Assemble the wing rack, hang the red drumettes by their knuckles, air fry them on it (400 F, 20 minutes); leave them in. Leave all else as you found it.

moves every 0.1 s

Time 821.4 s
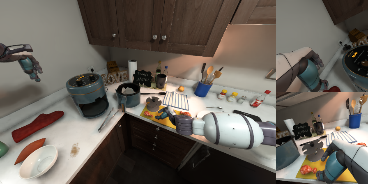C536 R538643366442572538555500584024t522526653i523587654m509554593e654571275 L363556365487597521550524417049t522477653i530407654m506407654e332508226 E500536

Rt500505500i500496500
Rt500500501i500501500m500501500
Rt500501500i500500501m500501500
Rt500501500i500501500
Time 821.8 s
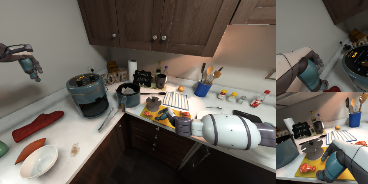C536 R538645366442572538555500584022t521528654i522587655m509554593e653572275 L363556365487597521550524417049t522477653i530407654m506407654e332508227 E500536

hold
hold
R492503506
R484507511500499500500
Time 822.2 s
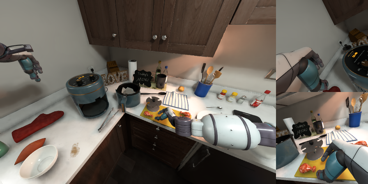C536 R538645367442572538555500584020t522530653i523586654m509555593e653572276 L363556365487597521550524417049t522477653i530407654m506407654e332508227 E500536

R480510514500498500500
R481511513500498500500
R485511510
R490512507e490506512
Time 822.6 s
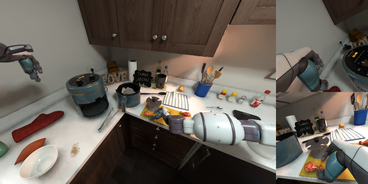C536 R530650372441572536553500585020t522530653i523586654m509555593e647576283 L363557365487597521550524417049t522477653i530407654m506407654e332508227 E500536

R494512504
R496512502
R497509501
hold
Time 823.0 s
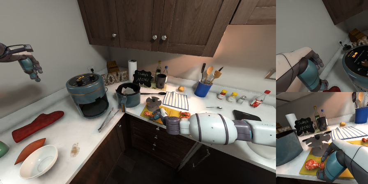C536 R528654373441572537553500585020t522530653i523586654m509555593e645579285 L363556365487597521550524417049t522477653i530407654m506407654e332508227 E500536

hold
hold
R501500499t500503500i500498500
Rt500505500i500497500
R501500500i500497500
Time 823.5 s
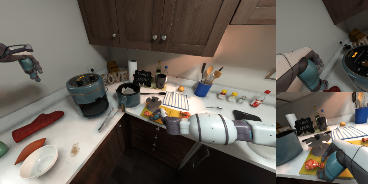C536 R528654373441572537553500585017t522532653i523585654m509555593e645579285 L363557365487597521550524417049t522477653i530407654m506407654e332508227 E500536

Rt500499500i500497500
Rt500499500i500496501
hold
Ri501495500
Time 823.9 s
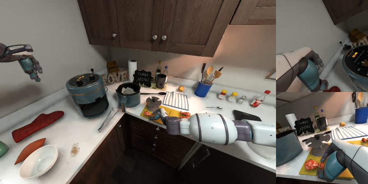C536 R528654373441572537553500585015t522531653i523581656m509555593e645579285 L363556365487597521550524417049t522477653i530407654m506407654e332508227 E500536

Ri501493500
Ri501493500
Ri501494500
Ri501493500
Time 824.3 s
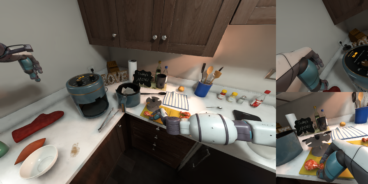C536 R528654373441572537553500585012t522531654i524573656m509555593e645579285 L363556365487597521550524417049t522477653i530407654m506407654e332508227 E500536

R500499500499500499500t500504499i500496499
R499496499497500495500t500506499i500496498m500500497
R496492499494500490500t500507499m500499496
R493487500491500484500e485478528
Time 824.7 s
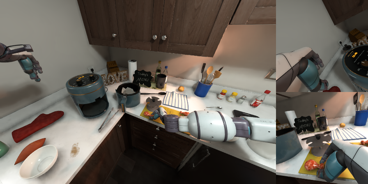C536 R528652372447578533553500585010t521532653i524573655m509554590e643576288 L363556365487597521550524417049t522477653i530407654m506407654e331508227 E500536

R491483500487500479500t501505499m500500496e476470538
R488479500483500474500e465465548
R485477500481500470500e453463554
R484476500480499468500e443463557
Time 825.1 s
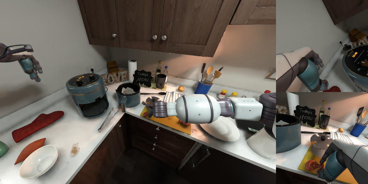C536 R525646372479597513553500585010t522533653i524573655m509554587e631564305 L363557365487597521550524417049t522477653i530407654m506407654e332508227 E500536

R483476501480499468500t500504499i501495499m500500498e436464554
R483476501480500468500e430468550
R482475502480500468500e425471544
R481476502481500469500e422468538
